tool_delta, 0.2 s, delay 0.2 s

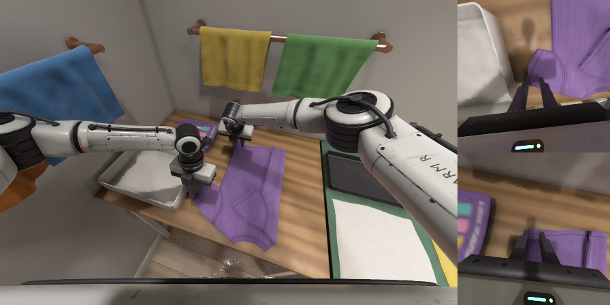R 46 525 501, 13 91 40, 96 -1 -29, 30. L -112 526 236, -4 99 -14, 96 0 -30, 29. Base. Head 0 50. Camera 1337, 0 77 64, 100 0 0

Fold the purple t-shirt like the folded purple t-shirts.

R496502510 L500501512 B500500500
